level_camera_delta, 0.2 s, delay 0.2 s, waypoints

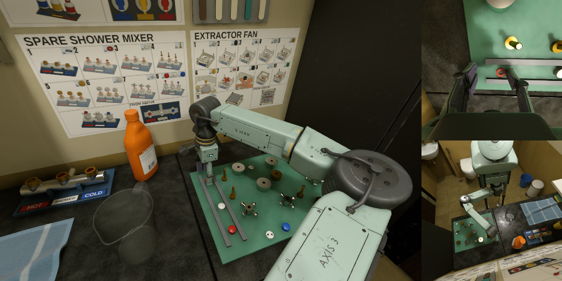R -17 461 466, -1 100 4, 34 4 -94, 60. Base. Head -13 34. Camera 488, 0 57 82, 100 0 0

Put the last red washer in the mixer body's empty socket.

R498502506496500499500 B500500500 E501500
